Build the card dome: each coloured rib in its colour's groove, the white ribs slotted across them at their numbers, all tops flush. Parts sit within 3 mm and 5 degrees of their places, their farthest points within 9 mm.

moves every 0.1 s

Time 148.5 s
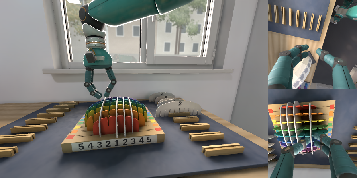C512 R472519329509600501401509486008t500486646i512511647m488511647e527459284 L389486283498600506525506403020t500519645i512482647m488482647e363451215 E512512

R501508498502500486500
R499506499501500491500
hold
hold
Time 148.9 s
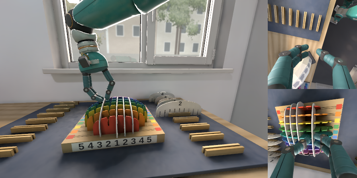C512 R472521329522597502404522486007t500487646i512511647m488511647e517461279 L389486283498600506525506403020t500519645i512482647m488482647e363451215 E512512

R501500500
hold
hold
hold
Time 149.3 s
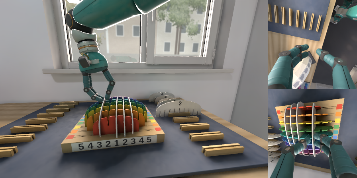C512 R472521329522597502403522486007t500487646i512511647m488511647e517461280 L389486283498600506525506403020t500519645i512482647m488482647e363451215 E512512

R502500500
R503500500
R503500500
hold
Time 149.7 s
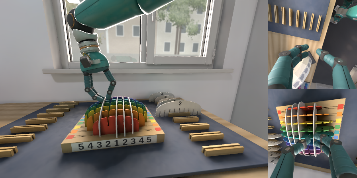C512 R473521329522598502403522486007t500487646i512511647m488511647e519460281 L389486283498600506525506403020t500519645i512482647m488482647e363452215 E512512

R501500501
hold
R501500500
Rm500500499
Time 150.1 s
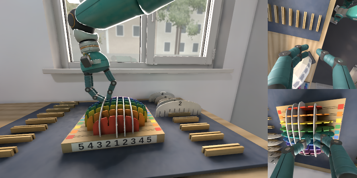C512 R473521329522598502403522486007t500487646i512511647m488511647e519460281 L389486283498600506525506403020t500519645i512482647m488482647e363452215 E512512

hold
hold
R500499500
R499498500
R498496500
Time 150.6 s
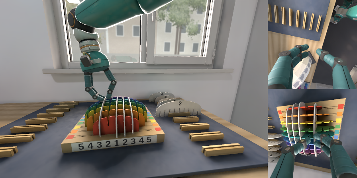C512 R473520329522598502403522486007t500487646i512511647m488512646e519460281 L389486283498600506525506403020t500519645i512482647m488482647e363451215 E512512

R498495500
R499496500
hold
hold
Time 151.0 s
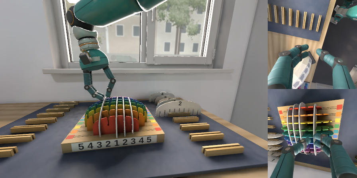C512 R473519329522598502403522486007t500487646i512511647m488512646e518460280 L389486283498600506525506403020t500519645i512482647m488482647e363451215 E512512

R499497509503500503500
R497495518505500506500
R497496526506499508500
R496499531507499510500
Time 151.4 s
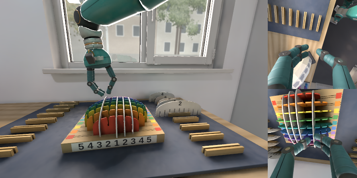C512 R472517337513599509402514487007t500487646i512511647m488512646e518459280 L389486283498600506525506403020t500519645i512482647m488482647e363451215 E512512

R496503532509499511500
R496507528509499511500
R499513517506499508500
R499517506503500505500
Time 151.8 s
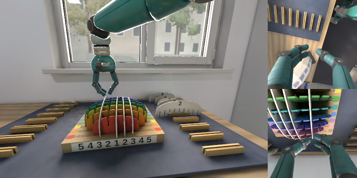C512 R470522347499598519401502487007t500487646i512511647m488512646e523462282 L389486283498600506525506403020t500519645i512482647m488482647e363451215 E512512

R499512500502500502500
R497504499
R497500500
hold
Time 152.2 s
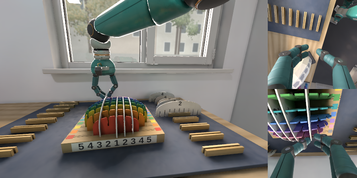C512 R469524347498598521401501486007t500487646i512511647m488512646e524464283 L389486283498600506525506403020t500519645i512482647m488482647e363452215 E512512

hold
hold
R501500500
R503500500
hold
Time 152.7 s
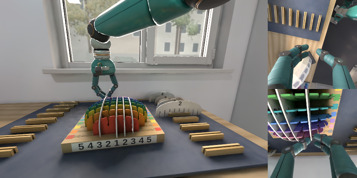C512 R470524347498598521401501486007t500487646i512511647m488512646e525464283 L389486283498600506525506403020t500519645i512482647m488482647e363452215 E512512

hold
hold
hold
R498501500
R497501500
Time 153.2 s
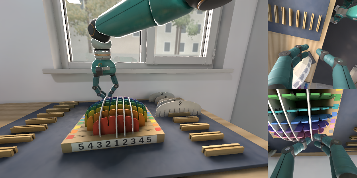C512 R470524347498598521401501486007t500487646i512511647m488512646e525464283 L389486283498600506525506403020t500519645i512482647m488482647e363451215 E512512

R496501499
hold
hold
R499500500t500501499
